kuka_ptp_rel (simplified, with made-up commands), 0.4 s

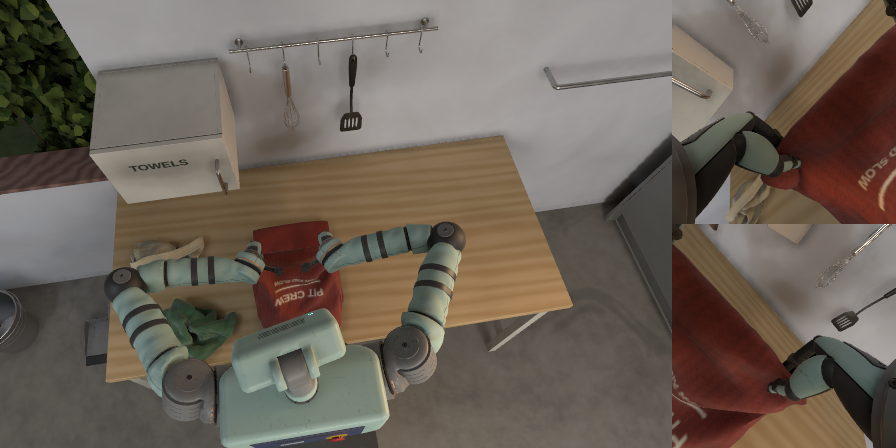R joints 78 51 -86 124 70 -94 126, 427 -101 1053, -1 0 -100, 100 0 -1, 2, tips 13 29 105, 18 44 106, 3 43 106. L joints 76 50 -83 123 71 -97 126, 426 99 1053, -1 0 -100, -100 0 1, 2, tips 16 -29 105, 18 -45 106, 3 -43 106. Torso joints 382. Base. Camera -150 -44 2335, 46 -7 -89, -15 -99 0

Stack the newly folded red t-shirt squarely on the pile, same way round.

R: PTP_REL {A1 -3.54, A2 -3.11, A3 -0.17, A4 -9.38, A5 -4.95, A6 6.94, A7 -6.89}
R: GRIP(0.0)
L: PTP_REL {A1 -3.58, A2 -2.82, A3 -0.23, A4 -9.38, A5 -5.45, A6 7.45, A7 -7.43}
L: GRIP(0.0)
